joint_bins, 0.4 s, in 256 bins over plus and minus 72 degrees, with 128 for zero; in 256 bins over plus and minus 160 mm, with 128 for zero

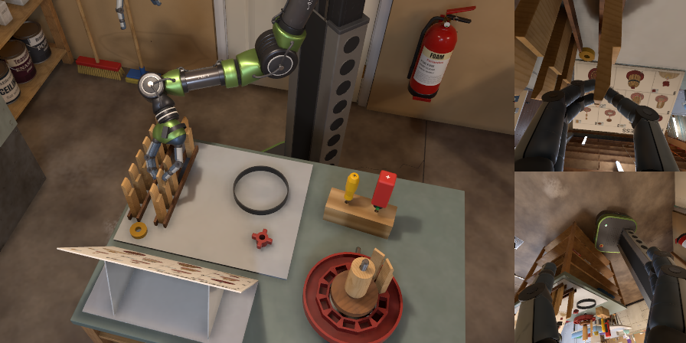R joints 40 0 115 36 -102 144, 389 -380 230, -19 25 -95, -96 -27 12, 126, tips 0 -75 146, 12 74 147, -12 74 147. L joints -20 15 72 -55 -105 -14, 601 221 155, 56 49 -67, -68 73 -3, 7, tips 0 12 145, 12 -12 147, -12 -12 147. Torso joints 837. Base. Camera 802 1046 1233, -32 -51 -80, -85 52 0

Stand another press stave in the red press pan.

128 128 128 128 128 128 255 128 128 128 128 128 128 128 128 128 129 125 143 126 122 121 0 128 128 128 128 129 128 128 128 128 128 128 128 128
